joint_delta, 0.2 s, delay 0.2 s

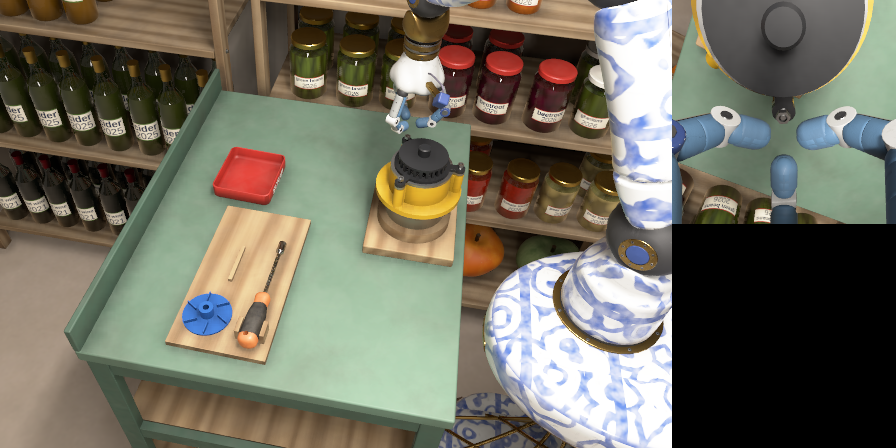R joints 31 23 -14 103 7 55 -47, 395 -296 198, 1 0 -100, 100 0 1, 20, tips 0 -18 133, 15 9 133, -16 9 133. Torso joints 587. Base. Camera 386 595 879, 10 -67 -73, -98 -18 3

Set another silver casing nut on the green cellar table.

R452438506545480515560500i500500500m500500500 B500500500
